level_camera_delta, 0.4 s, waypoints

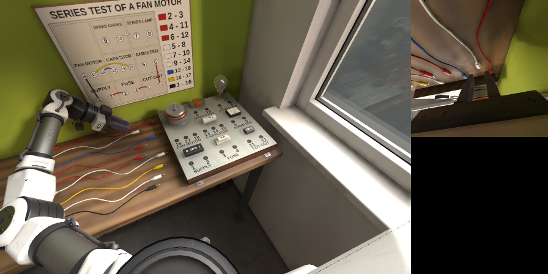R -316 515 531, 62 73 29, -42 0 91, 24. Base. Camera 567, 0 74 68, 100 0 0

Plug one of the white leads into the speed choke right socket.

R518533508505500489500 B500500500
